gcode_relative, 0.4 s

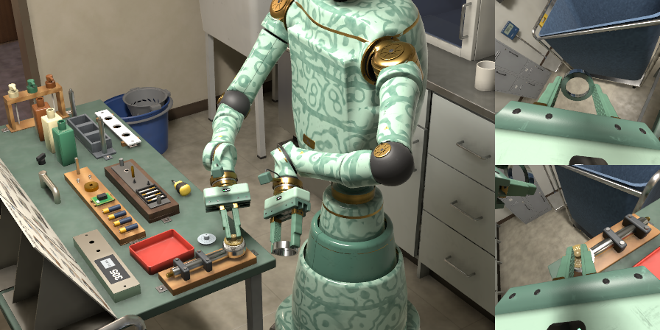R 472 178 78, 24 78 -57, 95 -31 -2, 13. L 435 366 147, 45 69 -57, 34 -72 -61, 57. Base. Camera 1173 1668 1220, -39 -77 -50, -88 46 -3

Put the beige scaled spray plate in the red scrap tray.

T1 G91 G1 X6.9 Y-3.8 Z24.0 A0.0 B0.1 C-0.7 S0.0
T2 G91 G1 X0.0 Y0.0 Z0.0 A0.0 B0.0 C0.0 S47.9
